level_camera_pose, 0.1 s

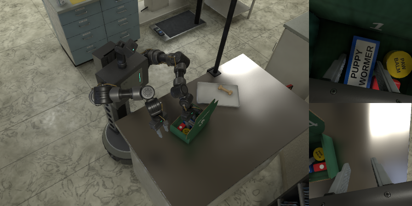R 43 1262 738, 28 93 -23, -65 0 -76, 44. L 235 1404 890, 23 95 -20, -65 1 -76, 59. Base. Camera 1423, -1 80 60, 100 1 0
R511816435528593477435500424044 L559851472523595480435501424059 B500500500

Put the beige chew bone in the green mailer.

L559840472523595480435501424059
